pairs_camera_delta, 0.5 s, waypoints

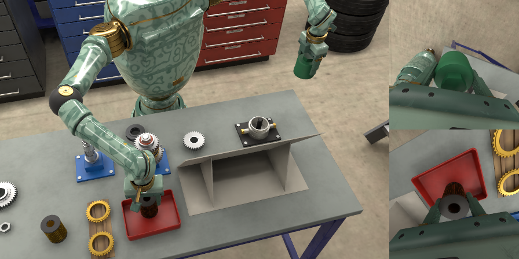R -145 225 1141, 1 62 78, -100 8 -5, 56. L 423 -245 1392, -1 62 78, 37 73 -58, 77. Base. Camera 1105, 1 -63 -78

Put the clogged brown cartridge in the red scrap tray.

R: position x=+0 y=+9 z=+11 rotation rx=-0.2 ry=+0.1 rz=-0.1 grip=-10 | L: position x=+0 y=+0 z=+0 rotation rx=+0.0 ry=+0.1 rz=+0.0 grip=-10 | base forward=+0 left=+0 turn_left=+0.0
